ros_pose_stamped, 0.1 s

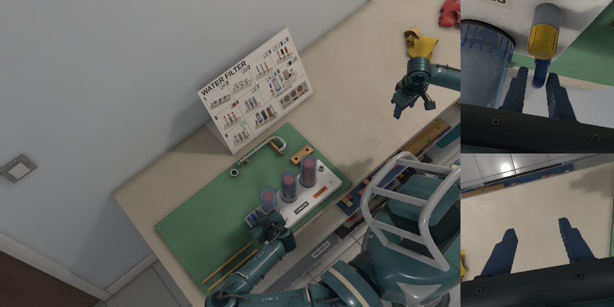R 361 -360 1063, 0 0 -100, 0 100 0, 54. L 453 218 901, 77 0 -63, 0 100 0, 25. Base. Camera -45 462 2393, 44 -20 -88, -62 -78 -13
right_pose: {position: {x: 0.3606, y: -0.3599, z: 1.0628}, orientation: {x: -0.001, y: 1.000, z: -0.001, w: 0.002}}
right_gripper: {position: 0.0543}
left_pose: {position: {x: 0.4530, y: 0.2180, z: 0.9012}, orientation: {x: 0.002, y: 0.904, z: 0.000, w: 0.428}}
left_gripper: {position: 0.0251}
base: {forward: 0.0000, left: 0.0000, turn_left: 0.000}

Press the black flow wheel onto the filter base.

right_pose: {position: {x: 0.3608, y: -0.3598, z: 1.0625}, orientation: {x: -0.001, y: 1.000, z: -0.001, w: 0.002}}
left_pose: {position: {x: 0.4528, y: 0.2194, z: 0.9022}, orientation: {x: 0.001, y: 0.905, z: 0.000, w: 0.426}}
base: {forward: 0.0001, left: 0.0000, turn_left: 0.000}
